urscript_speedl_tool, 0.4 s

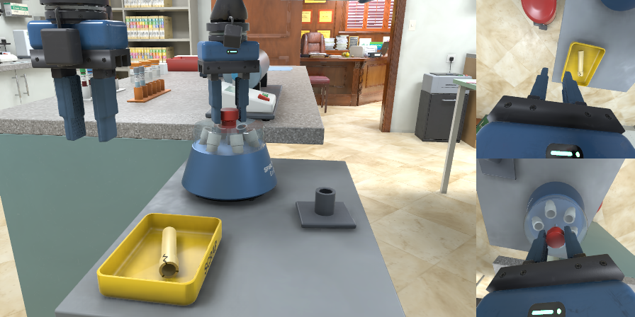R -17 133 647, 0 100 1, -96 0 -29, 35. L -178 107 441, 0 100 0, 99 0 -16, 31. Base. Camera 271, 0 31 95, 100 0 0

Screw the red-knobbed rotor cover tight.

speedl(in_tool([0.000, 0.000, 0.001, 0.00, 0.02, 2.15]), a=5) # right
rq_move(187) # right
speedl(in_tool([0.000, 0.000, 0.000, 0.00, 0.00, 0.00]), a=5) # left
rq_move(172) # left
set_base([0.000, 0.000, 0.000])
